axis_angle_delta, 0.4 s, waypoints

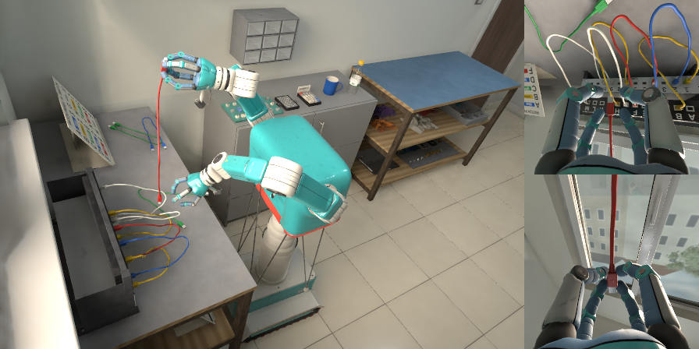R 531 21 701, 95 -24 18, 5 71 70, 16, tips 0 -14 122, 16 0 122, 0 16 122, -13 0 122. L 493 -1 198, 66 -22 -71, -36 75 -56, 36, tips 0 24 123, 25 0 123, 0 -25 123, -25 0 123. Base. Camera 762 906 1164, -41 -63 -66, -89 43 14

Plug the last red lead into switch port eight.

right position: 0.0 0.0 0.0; gripper: 0.2; thumb: 0.1 1.9 -1.2; index: -3.6 0.6 -3.0; middle: 0.4 -3.4 -2.5; ring: 3.3 0.6 -2.8
left position: 0.2 0.0 -0.2; rotation: 0.11 -0.70 -0.70 0.1; gripper: 3.6; thumb: 0.0 0.0 0.0; index: 0.0 0.0 0.0; middle: 0.0 0.1 0.0; ring: 0.1 0.0 0.0
